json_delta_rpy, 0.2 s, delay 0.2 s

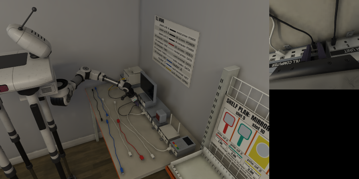R 840 104 835, 42 0 -91, 0 100 0, 22. Base. Camera 290 -1094 1850, 34 77 -55, 92 -40 0

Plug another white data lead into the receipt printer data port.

{"arm": {"position": {"x": -15.6, "y": 6.0, "z": 14.9}, "rotation": {"roll": 0.0, "pitch": 0.0, "yaw": 6.0}}}
